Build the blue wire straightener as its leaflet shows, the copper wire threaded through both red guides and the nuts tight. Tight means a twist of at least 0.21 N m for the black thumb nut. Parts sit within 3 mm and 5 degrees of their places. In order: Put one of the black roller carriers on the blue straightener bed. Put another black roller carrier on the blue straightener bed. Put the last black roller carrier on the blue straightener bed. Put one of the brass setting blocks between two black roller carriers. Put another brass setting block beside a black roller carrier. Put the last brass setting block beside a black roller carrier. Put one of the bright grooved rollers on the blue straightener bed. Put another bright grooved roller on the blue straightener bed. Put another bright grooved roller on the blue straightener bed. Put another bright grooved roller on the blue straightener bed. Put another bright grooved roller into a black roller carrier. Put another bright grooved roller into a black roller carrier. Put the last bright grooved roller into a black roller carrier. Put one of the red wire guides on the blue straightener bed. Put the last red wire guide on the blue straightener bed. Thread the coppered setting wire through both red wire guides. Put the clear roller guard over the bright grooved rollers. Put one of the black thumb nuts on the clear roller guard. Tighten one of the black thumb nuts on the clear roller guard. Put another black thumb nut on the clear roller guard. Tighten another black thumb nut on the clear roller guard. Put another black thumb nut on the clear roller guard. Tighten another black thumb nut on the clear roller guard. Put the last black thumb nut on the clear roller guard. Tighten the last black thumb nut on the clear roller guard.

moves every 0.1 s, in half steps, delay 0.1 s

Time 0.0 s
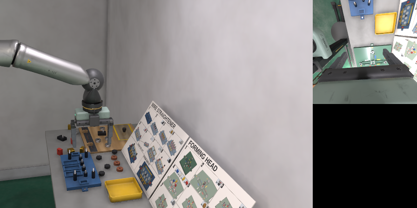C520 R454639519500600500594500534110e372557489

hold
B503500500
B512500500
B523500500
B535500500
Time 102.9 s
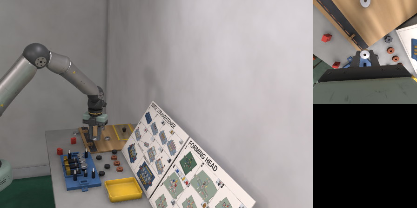C520 R438688627500600500596500473028e391576574

R501500383500550500500
R501500383499548502500
R501500383499548502500
R501500383500550500500
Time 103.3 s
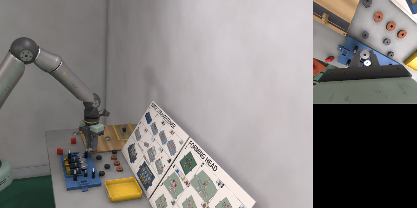C520 R439688600500600500579500439028e384570563

R500498385498550499500
R501500390497548501500
R502506408500540500500
R501512431500534500500e499500476
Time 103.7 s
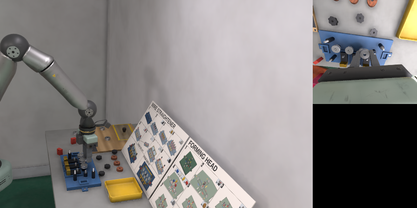C520 R439688575500600500551500414028e378566556

R502520460498526499500
R501526483498518499500
R500518496500510500500
hold
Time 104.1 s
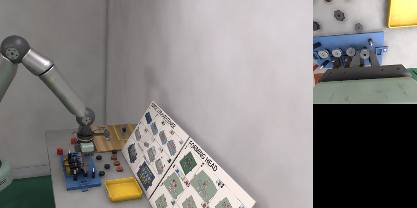C520 R439693568500600500535500406028e379567553

hold
hold
R500500500
R500504500
R499508502
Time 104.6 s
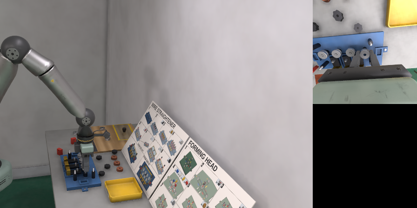C520 R439693568500600500534500406028e380567553

R499508502
R500508500
R500510500
R500510500
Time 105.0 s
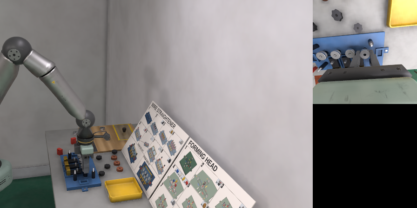C520 R439695568500600500534500406028e381568553

R500508500
R500508500
R500508500
R500508500
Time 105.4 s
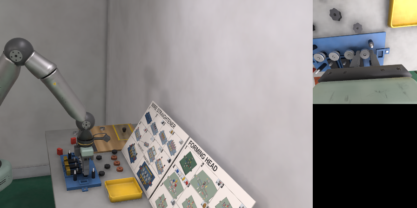C520 R439697568500600500534500406028e382569553

hold
hold
R500500500
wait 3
R500500500500500500515
R500500500500500500509
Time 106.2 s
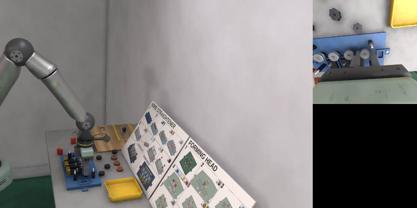C520 R439698568500600500534500406028e383569553

hold
hold
R500494500
R500476500500498500500
R501462507500492500500
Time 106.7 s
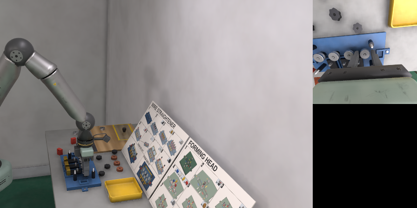C520 R439697568500600500534500406037e382569553

R503460523500482500500
R505472545499470502500
R508486579499460502500
R512498607500454500503
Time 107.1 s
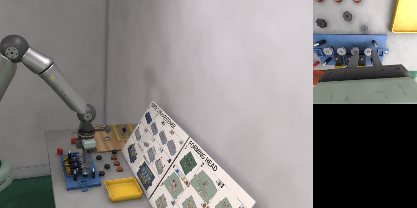C520 R439689573500600500547500412037e378566554

R513500620500450500500
R513500625500448500500
R515500625500446500500e541530537
R515500625500446500500
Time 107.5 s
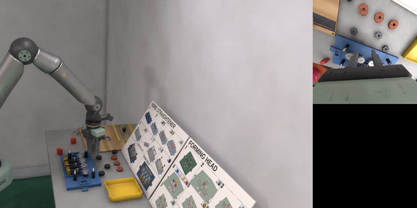C520 R442689599500600500576500435040e385570563

R515500625503448499500
R512502626503448499500
R513502625500446500500
R515500625500448500503
